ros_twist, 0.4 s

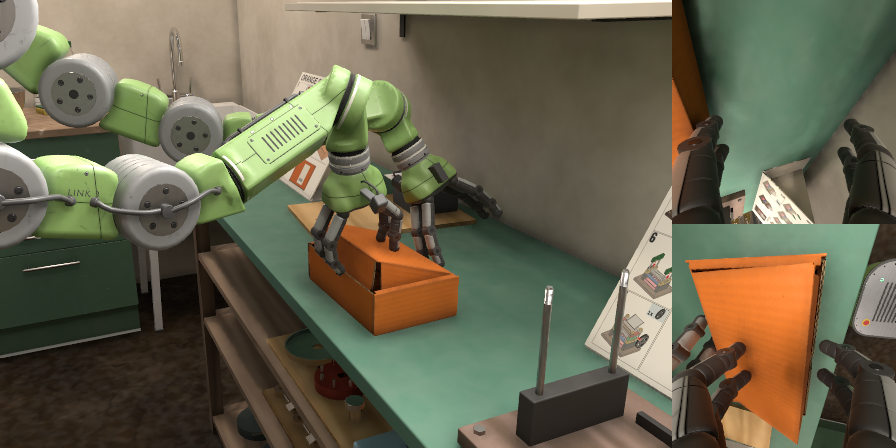R 564 -29 94, 19 16 -97, -98 -5 -20, 81, tips 18 -50 146, 18 47 147, -18 47 146, -18 -48 146. L 756 -23 86, 44 -31 -84, 90 22 39, 126, tips 18 75 146, 18 -76 146, -18 -74 147, -18 74 146. Base. Camera 144 -901 470, 38 87 -32, 92 -40 -1

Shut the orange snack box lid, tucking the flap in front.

right_twist: {linear: {x: -0.018, y: 0.000, z: -0.012}, angular: {x: -0.21, y: 0.23, z: -0.01}}
right_gripper: {position: 0.083}
right_thumb: {thumb_x: 0.000, thumb_y: 0.005, thumb_z: 0.000}
right_index: {index_x: 0.000, index_y: -0.004, index_z: 0.001}
right_middle: {middle_x: 0.000, middle_y: -0.005, middle_z: 0.001}
right_ring: {ring_x: 0.000, ring_y: 0.009, ring_z: 0.001}
left_twist: {linear: {x: 0.000, y: 0.000, z: 0.000}, angular: {x: 0.00, y: 0.00, z: 0.00}}
left_gripper: {position: 0.126}
left_thumb: {thumb_x: 0.000, thumb_y: 0.000, thumb_z: 0.000}
left_index: {index_x: 0.000, index_y: 0.003, index_z: 0.000}
left_middle: {middle_x: 0.000, middle_y: 0.000, middle_z: 0.000}
left_ring: {ring_x: 0.000, ring_y: 0.000, ring_z: 0.000}
cmd_vel: {linear: {x: 0.000, y: 0.000}, angular: {z: 0.000}}
